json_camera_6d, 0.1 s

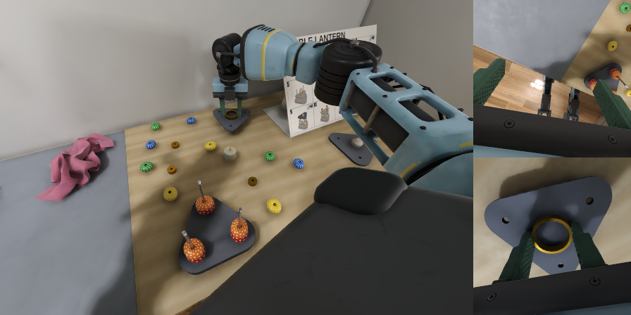R -19 -162 660, 1 66 75, 100 1 -3, 46. L -375 -46 100, 0 67 75, 79 -46 41, 110. Base. Head -38 48. Camera 431, 0 -67 -75
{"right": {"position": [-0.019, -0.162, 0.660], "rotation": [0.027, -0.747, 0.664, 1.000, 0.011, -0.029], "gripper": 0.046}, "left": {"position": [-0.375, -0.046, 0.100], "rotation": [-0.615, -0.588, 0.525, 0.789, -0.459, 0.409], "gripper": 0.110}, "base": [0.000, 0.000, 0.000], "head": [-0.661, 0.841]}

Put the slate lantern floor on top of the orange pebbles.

{"right": {"position": [-0.025, -0.146, 0.615], "rotation": [-0.138, -0.740, 0.658, 0.990, -0.112, 0.081], "gripper": 0.036}, "left": {"position": [-0.374, -0.046, 0.099], "rotation": [-0.615, -0.589, 0.524, 0.788, -0.459, 0.409], "gripper": 0.110}, "base": [0.000, 0.000, 0.000], "head": [-0.661, 0.841]}
